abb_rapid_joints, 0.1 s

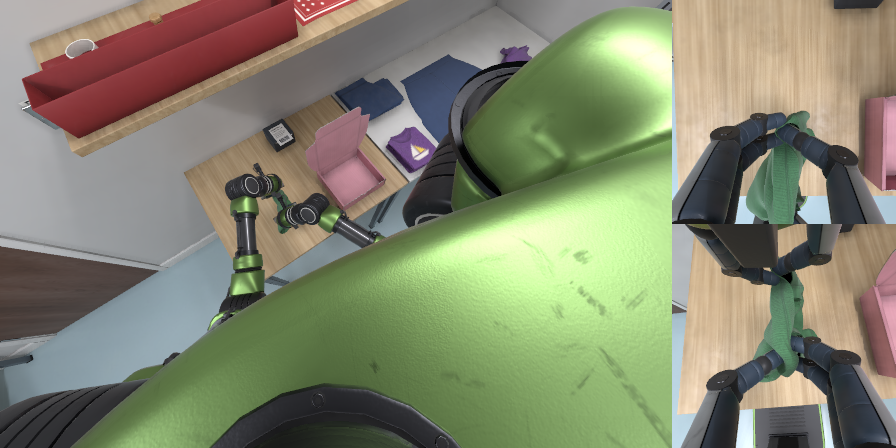R joints -24 -19 114 31 -54 92, 440 -46 1002, 55 0 -83, 0 -100 0, 0, tips 0 -6 141, 12 10 145, -12 8 145. L joints -27 9 90 30 -69 101, 546 -46 1003, 35 1 -94, -8 -100 -3, 0, tips 0 2 140, 12 -6 144, -12 -5 144. Torso joints 823. Base. Camera 75 -30 1800, 26 -18 -95, -56 -83 0
T_ROB_R: MoveAbsJ [-23.9,-19.1,113.8,31.2,-53.8,91.8], vmax, fine, tool0;
T_ROB_R: g_MoveTo 0.0;
T_ROB_R: Set_thumb [0.0,-5.9,141.5];
T_ROB_R: Set_index [11.5,10.0,145.3];
T_ROB_R: Set_middle [-11.5,8.4,144.8];
T_ROB_L: MoveAbsJ [-26.6,8.9,89.9,30.4,-68.8,101.0], vmax, fine, tool0;
T_ROB_L: g_MoveTo 0.0;
T_ROB_L: Set_thumb [0.0,2.0,140.0];
T_ROB_L: Set_index [11.5,-6.2,143.9];
T_ROB_L: Set_middle [-11.5,-5.5,143.7];
Set_torso [822.8];
Set_base [0.0,0.0,0.0];

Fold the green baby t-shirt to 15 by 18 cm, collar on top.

T_ROB_R: MoveAbsJ [-26.2,-16.7,106.0,32.2,-48.2,90.8], vmax, fine, tool0;
T_ROB_R: Set_thumb [0.0,8.7,133.5];
T_ROB_R: Set_index [11.5,-6.5,137.3];
T_ROB_R: Set_middle [-11.5,-5.6,138.3];
T_ROB_L: MoveAbsJ [-24.3,8.6,84.2,33.2,-65.1,95.4], vmax, fine, tool0;
T_ROB_L: Set_thumb [0.0,-10.4,133.0];
T_ROB_L: Set_index [11.5,6.5,137.8];
T_ROB_L: Set_middle [-11.5,5.9,138.2];
